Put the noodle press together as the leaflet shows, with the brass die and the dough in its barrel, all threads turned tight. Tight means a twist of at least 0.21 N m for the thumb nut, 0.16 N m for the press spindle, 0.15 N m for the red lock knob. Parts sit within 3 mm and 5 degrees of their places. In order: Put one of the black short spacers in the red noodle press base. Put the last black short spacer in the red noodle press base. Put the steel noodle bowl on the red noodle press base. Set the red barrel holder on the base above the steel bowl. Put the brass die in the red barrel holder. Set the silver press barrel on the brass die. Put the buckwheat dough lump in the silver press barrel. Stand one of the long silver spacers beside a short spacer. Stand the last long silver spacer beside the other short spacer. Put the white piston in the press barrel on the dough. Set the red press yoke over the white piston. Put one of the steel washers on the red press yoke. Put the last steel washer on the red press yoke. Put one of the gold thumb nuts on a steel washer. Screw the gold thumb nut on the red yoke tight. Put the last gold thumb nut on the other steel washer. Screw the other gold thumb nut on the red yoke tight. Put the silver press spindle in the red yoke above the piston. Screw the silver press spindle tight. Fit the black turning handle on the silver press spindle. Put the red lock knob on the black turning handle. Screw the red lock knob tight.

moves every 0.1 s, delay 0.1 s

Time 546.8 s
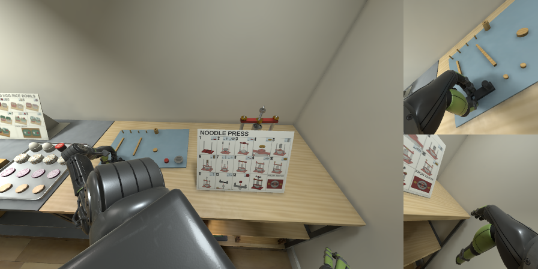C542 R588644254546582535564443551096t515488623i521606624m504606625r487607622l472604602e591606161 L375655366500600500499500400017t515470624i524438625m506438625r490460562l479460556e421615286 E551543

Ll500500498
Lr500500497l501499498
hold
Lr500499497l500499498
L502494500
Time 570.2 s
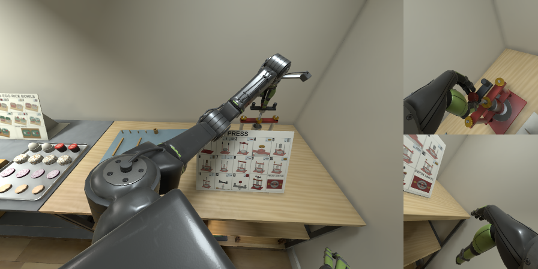C543 R588644253545582535564443551096t515488623i521606624m504606625r487607622l472604602e590606161 L577582395500600499495499400021t514472625i523437625m507436625r490460563l479461557e514570337 E551543

L500498499500468501500t501498500i500500499m500499500
L499498499501508501500t502493498i500501499m499501499r500499500
L497499499500539500500t502488496i499504499m499505497r500500497l500500498e474522515
L496499500500551500500t502484495i499507499m500508497l501500497
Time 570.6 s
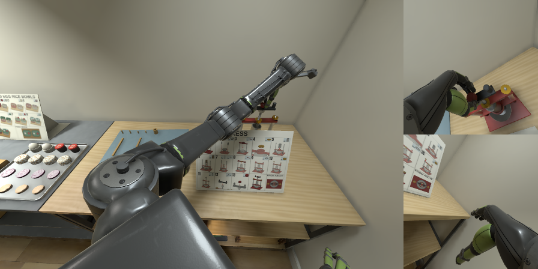C543 R587644253545582535564443551096t515488623i521606624m504606625r487607622l472604602e589606161 L577582395500600500486500401017t516468624i523438624m506435625r490459565l479461559e514570337 E551543

L497498501500554500500t499486495r500500497
L497498501500556500500t498486496i499506498m500507498r500500497l501499497
L498498501500555499500t498490498i499504499m500504499r500500499l500500499
L498498502500552499500t500498500i500501500m500501500r500500501l500500501
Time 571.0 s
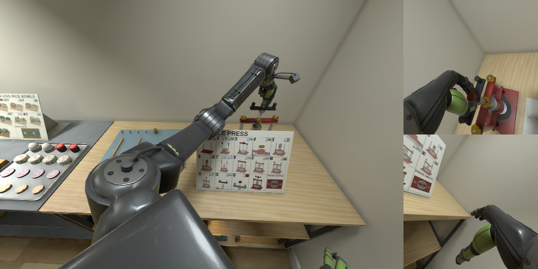C543 R588644253545582535564443551096t515488623i521606624m504606625r487607622l472604602e590606161 L577583395499600500418499443015t517469624i523439625m506437625r490460561l479460555e506571342 E551543

L498498502500545499500t500501500i500498500m500498500r500500502
L498498502500513499500t499502499i500496500m500496500
L499498501500476499500
L499499500500455500500m500499500
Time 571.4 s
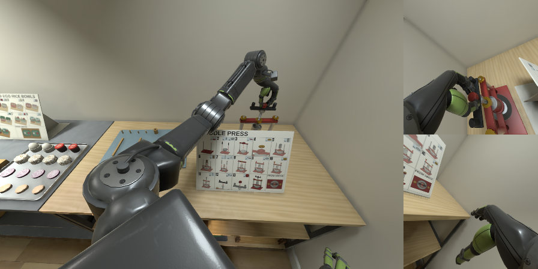C543 R588644253545582535564443551096t515488623i521606624m504606625r487607622l472604602e590606161 L577582395499600500409499459022t519472624i523436625m506434625r490460563l479461557e505569342 E551543

L500498498500448500500
L501498497500445500500
L501498498500445500500t498502501m500500501r500500503l500500502
L501498498500446500500i501503501m500504501l500500503
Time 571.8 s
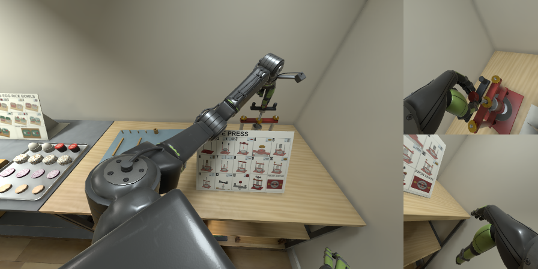C543 R588644253545582535564443551096t515488623i521606624m504606625r487607622l472604602e590606161 L577582395500600499476499403024t516474624i523435625m506434625r490460565l479461558e511572339 E551543

L501498499500448501500
L500498498501468501500t500494499i500501500m500502499
L499498498501508501500t500487497i499504498m500504498r500500498l500500498
L498499498499539500500t501483496i499506498m500507497r500500497e474520515
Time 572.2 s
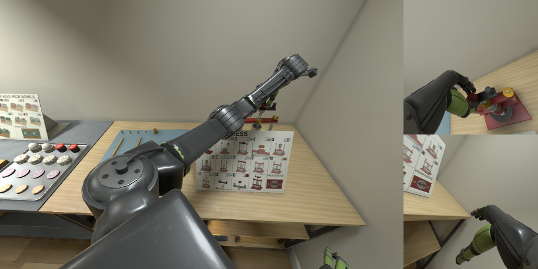C543 R587644253545582535564443551096t515488623i521606624m504606625r487607622l472604602e589606161 L577582395500600500495500400018t516470624i523439625m506435625r490460565l479461558e517567335 E551543

L497499500499552500500t500489497i499504498r500500497l501500497
L497498500500555500500t500488497i499504499m500508497r500500497l501499497
L498498500500556499500t499486496i499505499m499508497r500500497
L499498500500555499500t498491497i500504499m500505498r500500499l500500499
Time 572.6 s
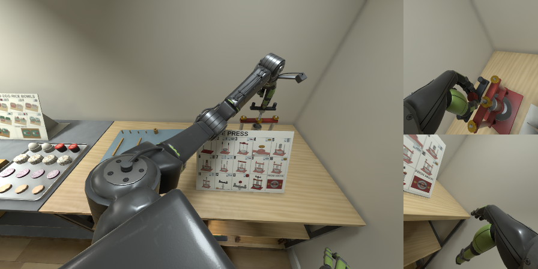C543 R588644253545582535564443551096t515488623i521606624m504606625r487607622l472604602e590606161 L577583395499600500431499428016t518469624i523439625m506436625r490460562l479460555e506572341 E551543

L499498501500552499500t499498500i500501500m500501500r500500501l500501501
L499498501500545499500t499502500i500498500m501498500r500500502
L499498501500512499500t499503500i500496500m500496500
L499498500500475499500l500500501
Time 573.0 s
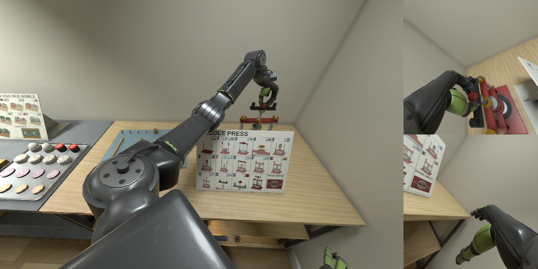C543 R588644253545582535564443551096t515488623i521606624m504606625r487607622l472604602e590606161 L577583395499600500406499466023t518473624i524436625m507434625r490460563l479461556e506566343 E551543

L499498498500455500500
L500498497500448500500
L501498497500446500500m500499500
L502498498500445500500t497499500m500501500r500500503l500500503
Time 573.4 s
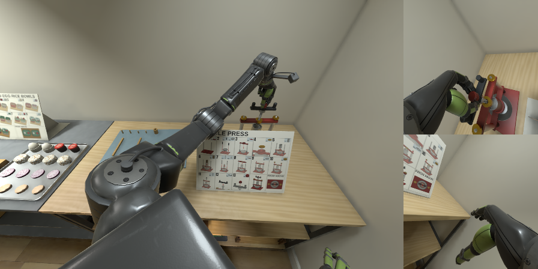C543 R588644253545582535564443551096t515488623i521606624m504606625r487607622l472604602e590606161 L577583395500600499457499410024t517473624i524435625m506432625r490460563l479461557e508573340 E551543

L502498498500446500500t497495500i500503500m500505500
L501498499500448501500
L500497499501468501500t500499500i500499501m500500499
L499498498501508500500t502493498i499500500m500500499r500500499l500500499
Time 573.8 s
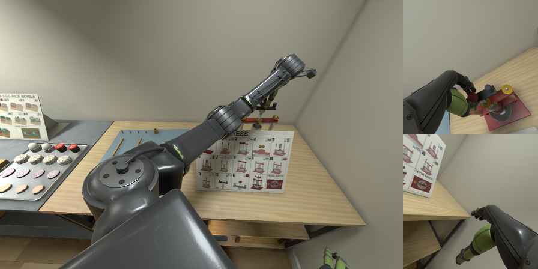C543 R587644253545582535564443551096t515488623i521606624m504606625r487607622l472604602e590606161 L577582395500600500511500401020t514471625i524436625m506435625r490460566l478461560e519565334 E551543

L498499499500539500500t502488496i499503498m500505497r500500497l501500497
L497499500499552500500t502485495i499506497m500507497e467519517
L497498500500555500500r500500497l501499497
L498498501500556500500t499485496i500505499m499507498r500500497
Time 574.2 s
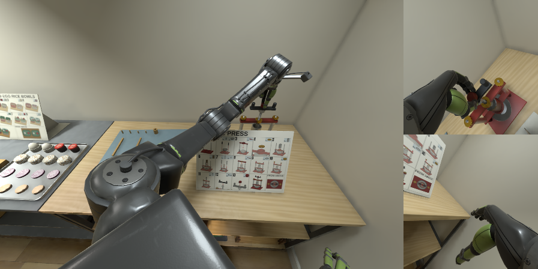C543 R588644253545582535564443551096t515488623i521606624m504606625r487607622l472604602e590606161 L577583395499600500448499415016t517468624i523438624m507436624r490460563l479460557e508572340 E551543

L499498501500555499500t499491497i500504499m500504499r500500499l500500499
L499498502500552499500t499498500i500501500m500501500r500500501l500501501
L499498502500545499500t500501500i499498500m500498500r500500502
L499498501500513499500t499501500i499498500m500497500
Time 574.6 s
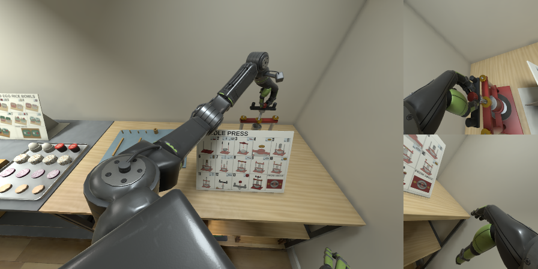C543 R588644253545582535564443551096t515488623i521606624m504606625r487607622l472604602e590606161 L577582395499600500403499476020t519471624i523437624m506436624r491460563l479461557e506565343 E551543

L499498500500476499500m500498500
L499499499500455499500i500499500e502524495
L500498498500448500500
L501498498500445500500t499499499
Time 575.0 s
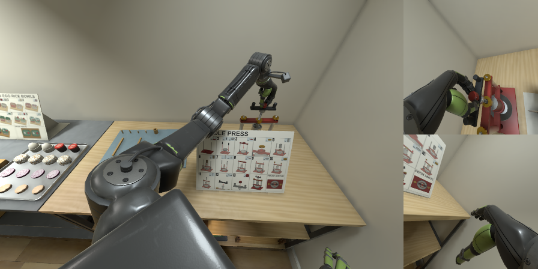C543 R588644253545582535564443551096t515488623i521606624m504606625r487607622l472604602e590606160 L576583395499600499431499427022t517471624i523435624m506434624r491460563l479461557e506573341 E551543

L502498498500445500500t498500500i501498501m500499501r500500502l500500502
L502497498500446500500t499501500i501502501m500503501r499500503l500500503
L502497498500448501500
L501498498501468501500t501499500i500499500m500499500
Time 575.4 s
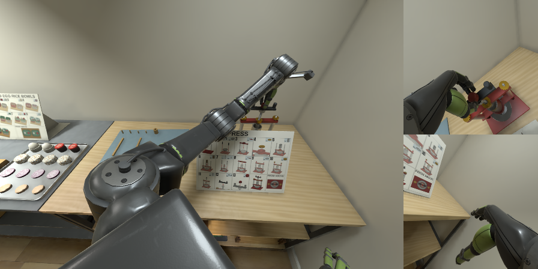C543 R588644253545582535564443551096t515488623i521606624m504606625r487607622l472604602e590606161 L577583395500600499505499400022t514473624i524436625m506436625r490460566l479461559e518566334 E551543

L499498498501508501500t501492499i499502499m500502499r500500499l500500499
L498498498500539500500t501486497i499505499m500506498r500500497l500500497
L497499500499552500500t501484496i499507498m500508497l501500497
L497498500500555500500t500485495i499506498m500508497r500500497l501499497e471510516
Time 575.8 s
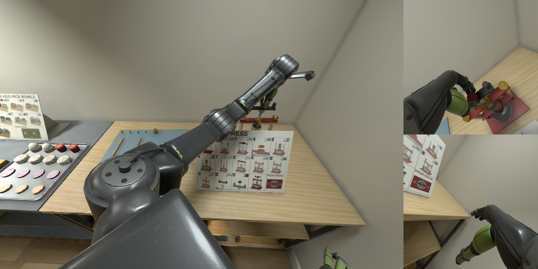C543 R588644253545582535564443551096t515488623i521606624m504606625r487607622l472604602e590606161 L577583395499600499457499410016t518469624i523439624m506436625r490460563l479461557e512572338 E551543

L498498500500556499500r500500497
L499498501500555499500t498486496l501500498
L499498502500552499500t497487496r500500497l500500498
L499498502500547499500i500504499l500500498
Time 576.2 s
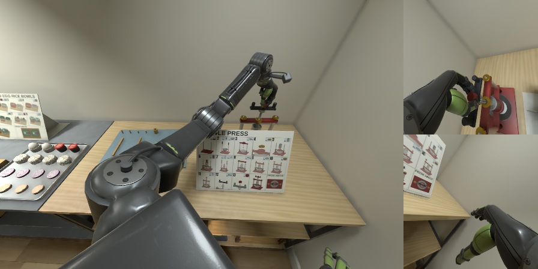C543 R588644253545582535564443551096t515488623i521606624m504606625r487607622l472604602e590606161 L577583395498600500409499460015t518469624i523439624m506437625r490460560l479460554e506569343 E551543

L499497501500530499500t496486495r500499497l500500498
L499497501500512499500
Lm499506498r500499498l500499498
hold
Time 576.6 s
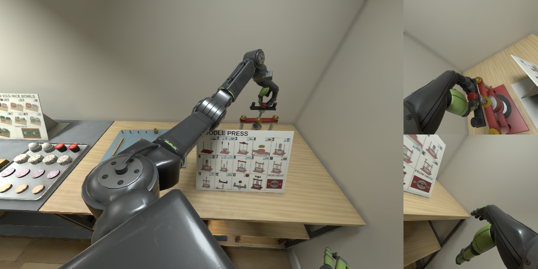C543 R588644253545582535564443551096t515488623i521606624m504606625r487607622l472604602e590606161 L577583395499600500401499486015t518468624i524439624m506437625r490459557l478460552e507563343 E551543

L499499500500500500500t494486496r500499499
L499499500
hold
Lt495486495r500498499l500499499
Lt495488496i499503499r500499499
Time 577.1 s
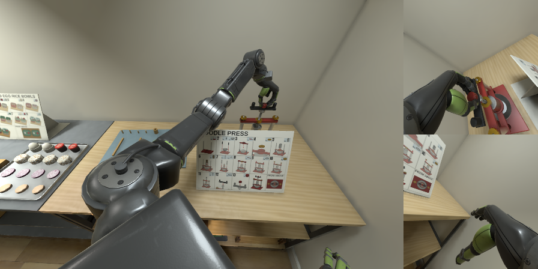C543 R588644254545582535564443551096t515488623i521606624m504606625r487607622l472604602e590606161 L577583395499600500401499486015t517468624i524439624m506436625r490458556l478459551e507563343 E551543

Lt498494499i500501500m500503499l501500500
Lt500501500i500499500m500499500r500501501l500501501
Lt500502500i500497500m500497500
Lt499503500i500497500m500497500
hold
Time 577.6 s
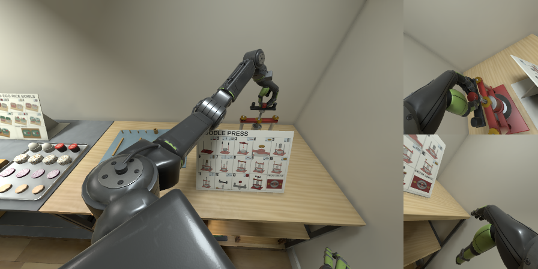C543 R588644253545582535564443551096t515488623i521606624m504606625r487607622l472604602e590606161 L577583395499600500401499486021t517471624i524436625m506434625r490458557l478459551e507563343 E551543

Li500499500
hold
hold
L499497499500500499500t499501500i500499500r500501502l501501502
L499494501t499502500i500498501l501501504
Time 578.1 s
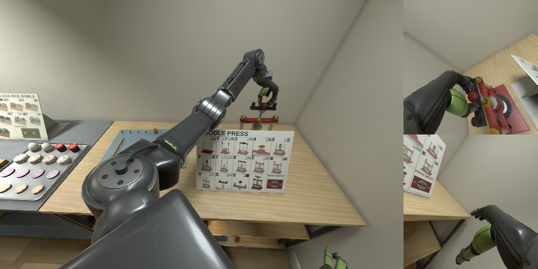C543 R588644253545582535564443551096t515488623i521606624m504606625r487607622l472604602e590606161 L577583395499600500401499486023t517472624i524435625m506433625r490458557l478459552e507563343 E551543

L499495501500500499500r500501506l501501503
L500497499t499501500i500498500r500501504l501501505
Li500499500m501499500
Lr500500502l500500503
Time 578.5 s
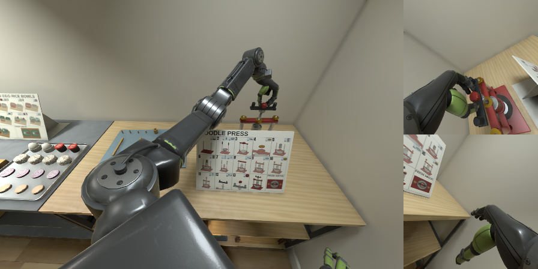C543 R588644253545582535564443551096t515488623i521606624m504606625r487607622l472604602e590606160 L577581395500600500401500486026t516474624i524433625m506433625r490460562l479461557e507562343 E551543

Lr500500502
Lr500500502l500500501
Lr500500502
L500499498
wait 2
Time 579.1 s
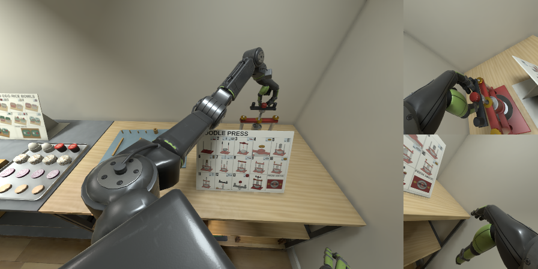C543 R588644253545582535564443551096t515488623i521606624m504606625r487607622l472604602e590606160 L577581395500600500401500486027t515474624i524432625m507432625r491460566l479461559e507562343 E551543

hold
L499499498500497500500
L499499498500482500500
L498499498500465500500
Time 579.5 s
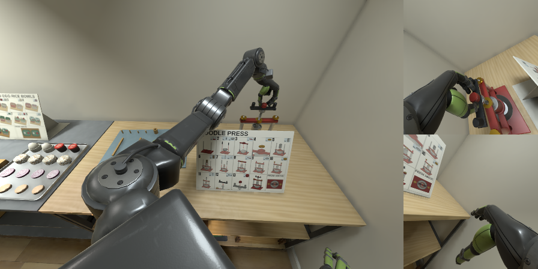C543 R588644253545582535564443551096t515488623i521606624m504606625r487607622l472604602e590606160 L577582395500600500405500468027t515474624i524432625m507432625r491460566l479461559e506565343 E551543

L499498498500455500500
L500498497500450500500
L500499497500446500500
L500499498500445500500
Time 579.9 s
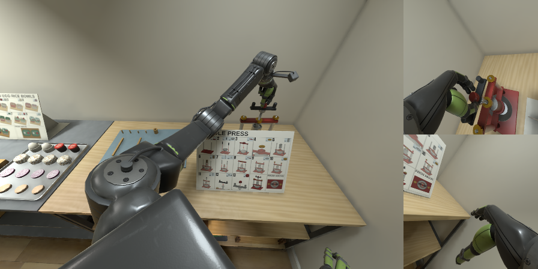C543 R588644253545582535564443551096t515488623i521606624m504606625r487607622l472604602e590606161 L577582395500600500455500411027t515474624i524432625m507432625r491460566l479461559e507573340 E551543

L501499498500446500500t500495500i500505500m500505500
L500499498500447501500
L499498498500466501500t500495500i500505500m500505500
L499497498501507501500t500496499i500502499m499502499
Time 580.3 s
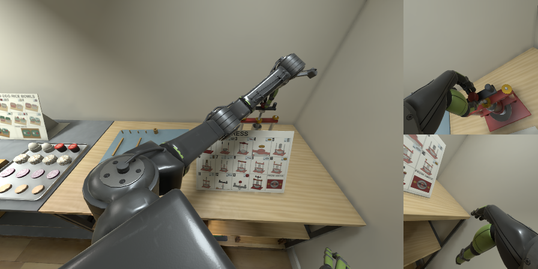C543 R587644253545582535564443551096t515488623i521606624m504606625r487607622l472604602e590606161 L577582395501600500512500401020t515470625i524436626m507434626r491460566l479461559e519565334 E551543

L497499499500539501500t501490497i499504498m499506497r500500498l500499498
L496499499500552500500t502485495i499507498m499509496r500500497l501500497
L497498499500555500500t501486495i499507498l501499497
L498498500500555500500t499486496i499509498m500509497r500500497l501499498
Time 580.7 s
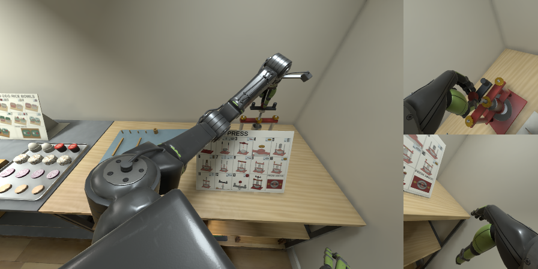C543 R588644253545582535564443551096t515488623i521606624m504606625r487607622l472604602e590606160 L577582394499600501446500416016t517468624i524437625m506436625r491460563l479461557e508573340 E551543

L499498500499555499500t499491498i499506499m500506498r500500499l500500499
L499497500499553499500t500498500i500501500m500501500r500500501l500501501
L499497500500544499500t500501500i500497500m500498500
L499498499500509499500t500502500i500496500m500496500
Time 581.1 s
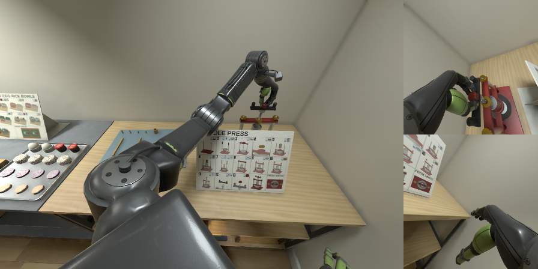C543 R588644253545582535564443551096t515488623i521606624m504606625r487607622l472604602e590606160 L576582395499600500403499475019t518470624i524436626m506435626r491460563l479461557e506566343 E551543

L499498498500471499500
L499499498500452500500m500499500
L500499498500446500500t499501500i500499500r500500501l500500501
L501499498500445500500
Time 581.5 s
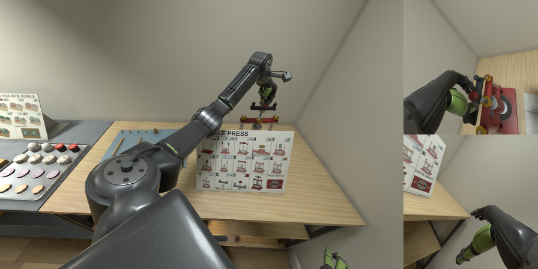C543 R588644253545582535564443551096t515488623i521606624m504606625r487607622l472604602e590606160 L576582394500600500434500425023t517471624i524433626m506433625r491460564l479461557e506573341 E551543

L501499498500445500500t498497500i499504500m501504500r499499503l500500502
L501498499500445501500i499505500m501505500l500500502
L500498499500448501500t499499500i500501500m500501500
L499498498501479501500t501493498i500502499m500502498r500500499l500500499
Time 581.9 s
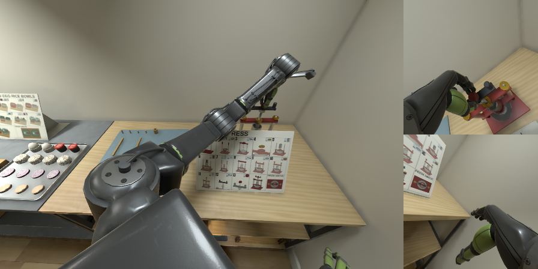C543 R588644253545582535564443551096t515488623i521606624m504606625r487607622l472604602e590606161 L577582395501600500508500400020t514471625i524436626m507435626r490460566l479461559e518566334 E551543

L499498498501521501500t503486496i499504498m499505497r500500497l501500497e485510509
L497499500500546500500t502484495i499508497m500508496
L497498500499554500500t500488496i499506498m500507497r500500497l501499497
L498498500500555500500t499486495i499507498m500507497r500500497
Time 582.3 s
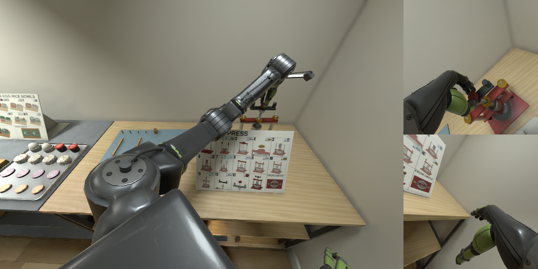C543 R588644253545582535564443551096t515488623i521606624m504606625r487607622l472604602e590606160 L577582394499600500458500409017t517468624i524436625m506435625r490460563l479461556e509572339 E551543

L499498500500555499500t499487496i499506498m500507498
L499497500500554499500t500494498i499503499m500503499r500500499
L499497500500552499500t501500500i500499500m500499500r500500502l500501501
L500497500500533499500t500502500i500497500m500498500
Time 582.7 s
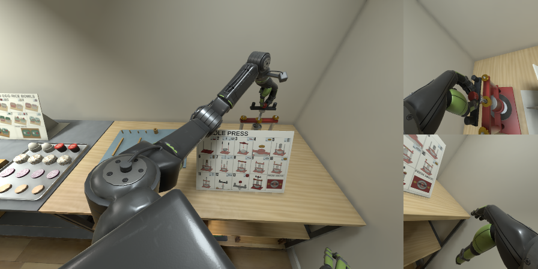C543 R588644253545582535564443551096t515488623i521606624m504606625r487607622l472604602e590606160 L576582395499600501404500474020t518469624i524435625m506434625r490460562l479461556e505568343 E551543

L500498499500493499500m500498500
L500498498500461499500i500499500m500499500
L500499497500449500500m500501500
L501498497500446500500i500501500m500501500
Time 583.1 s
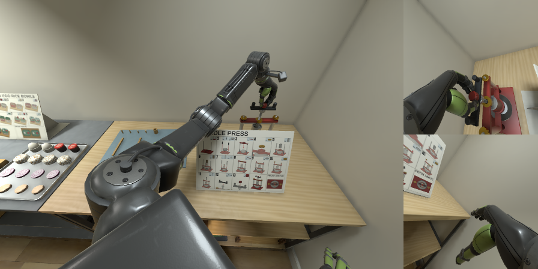C543 R588644253545582535564443551096t515488623i521606624m504606625r487607622l472604602e590606160 L576582394500600500425500434022t516470624i524433625m506433625r490460563l479461556e505572342 E551543

L501498498500445500500i500501500
L501499499500445500500t499498501i500503501m500504501r500500503l500500503
L500498499500446501500i500503501
L500498499500456501500t499501500i500502500m500501500
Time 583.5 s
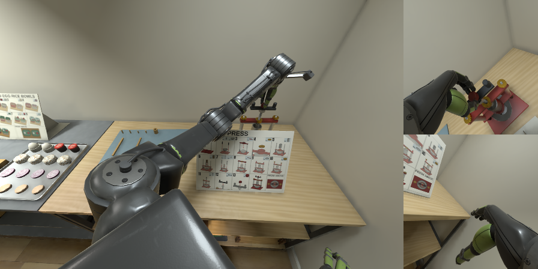C543 R588644253545582535564443551096t515488623i521606624m504606625r487607622l472604602e590606161 L577582395500600500505500400020t515471625i524436626m506435626r490460566l479461559e516568336 E551543

L499498498501495501500t501494498i499502499m500502498r500500499
L498498498500534500500t502487496i499504498m500505497r500500497l501499498
L497499500500551500500t501485495i499507497m500508496e467521517
L497498500500554500500t500488496i499506498m500507497r500500497l501500497
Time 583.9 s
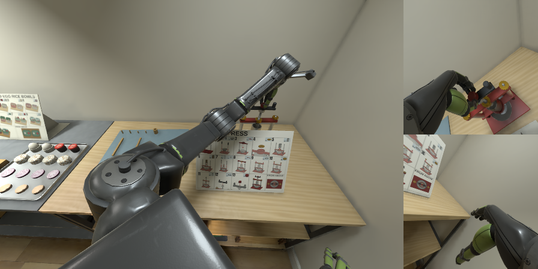C543 R587644253545582535564443551096t515488623i521606624m504606625r487607622l472604602e590606160 L576582394500600500469500405017t516468624i524436625m506435625r490460564l479460557e510572339 E551543

L498497500500555500500t500487495i499506498m500507497r500500497l500500498
L499497500500556499500t499490497i499505499m500505498r500500498
L499497500500554499500t500497499i500502499m500502499r500500501l500500501
L499497500500548499500t500501500i500499500m500499500
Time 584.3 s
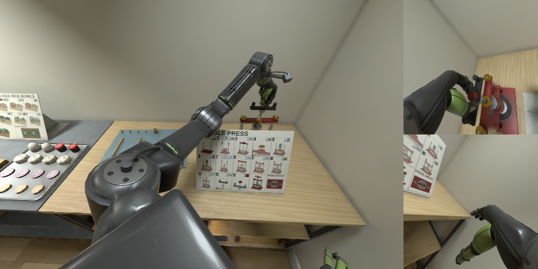C543 R588644253545582535564443551096t515488623i521606624m504606625r487607622l472604602e590606160 L576582394499600501409499458018t516468623i524436625m506435625r490460561l479460556e504570343 E551543

L500497499500516499500t500502500i500498500m500498500
L500497498500477499500m500498500
L500498498500455499500i500499500
L500498498500447499500
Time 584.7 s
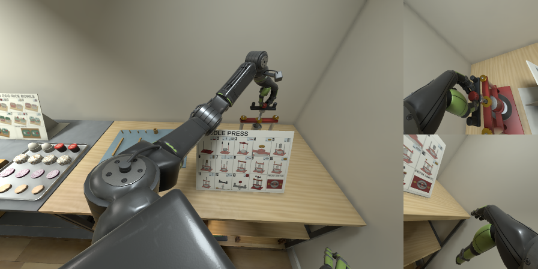C543 R588644253545582535564443551096t515488623i521606624m504606625r487607622l472604602e590606160 L576582395500600501423500436022t516470624i524434625m506433625r490460563l479460557e504572342 E551543

L501498498499445500500
L501499498500445501500t498502501i500500501r500500503l500500502
L501499498500446501500t499498501i500503501m500504501l500501503
L501498499500446501500i500504500m500504500
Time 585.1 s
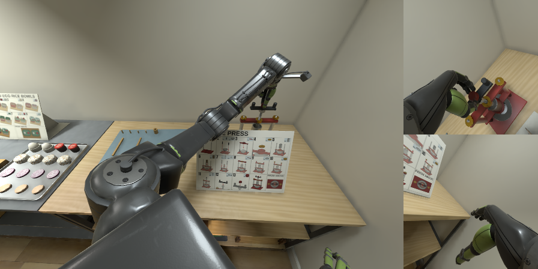C543 R588644253545582535564443551096t515488623i521606624m504606625r487607622l472604602e590606161 L576582394500600500485500401022t515471624i524434626m506433625r490460565l479461559e513570337 E551543

L500497499501470501500t500497500i500504500m500505500
L499497498501513501500t501494498i499503499m500502499
L497498499500543500500t501488496i499506498m499505497r500500497l501499498
L497498499499553500500t501484495i498508497m499508496e467516517
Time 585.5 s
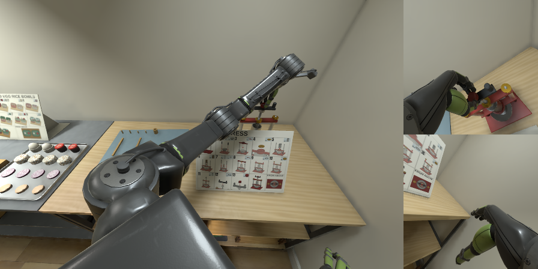C543 R587644253545582535564443551096t515488623i521606624m504606625r487607622l472604602e590606161 L576582394500600500481500402018t516469624i524436625m506435625r490460565l479461559e512571338 E551543

L498498499500555500500r500500497l501500497
L498497499500556499500t500485495i499508497m500508497r500500497l500500497
L498497500500555499500r500500497
L499497500500552499500r500500497l500500498
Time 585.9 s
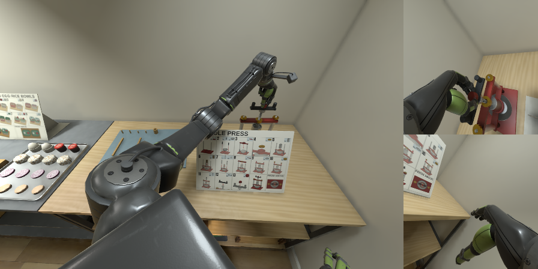C543 R588644253545582535564443551096t515488623i521606624m504606625r487607622l472604602e590606160 L576582394499600501415499447016t517468624i524437625m505436625r490460561l479461555e504571343 E551543

L500497500500545499500t499486495r500500497l501499498
L500496499500526499500
Lt498485495i498508498r500499498l500499498
Lt498486496m500506498
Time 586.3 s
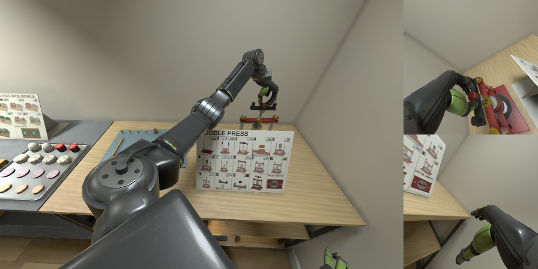C543 R588644253545582535564443551096t515488623i521606624m504606625r487607622l472604602e590606160 L576582394500600501401500487016t516468624i524437625m506436625r491460558l479459553e505563343 E551543

Lt498489497i499505499m501504498l500499498
L500497499499494499500t499493498i499504499m500503499l500500499
L500497499499475500500t500498500i500501500m500501500l500500501
L500497499500457500500t501501500i500498500m499499500
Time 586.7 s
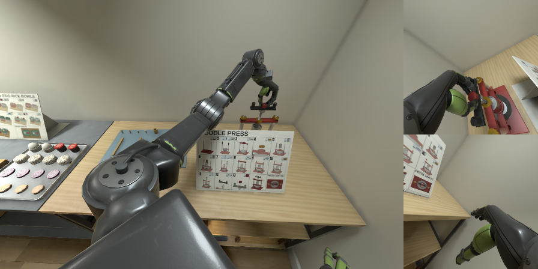C543 R588644253545582535564443551096t515488623i521606624m504606625r487607622l472604602e590606160 L576582394500600500404500471018t516469624i524437625m506436625r491459557l479459552e504567343 E551543

L499497498501448500500t501502500i500497500m500497500
L499498498500446500500m500498499
L501499498500445500500
L501499498500445501500t499497500m501504500r499501509l500502507
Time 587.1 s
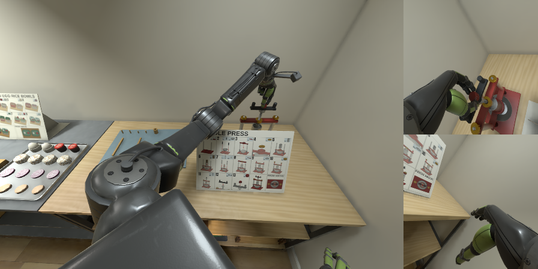C543 R588644253545582535564443551096t515488623i521606624m504606625r487607622l472604602e590606161 L577581394501600500464501407023t516471624i524434625m506433625r491459558l478459553e507572341 E551543

L501499498500446501500
L500499498500452501500t499497500
L499499498500487501500t501495499i499503500m500501499r500499501l501500501
L498499498500527501500t502488497i499506499m499505498r500499498l501499498
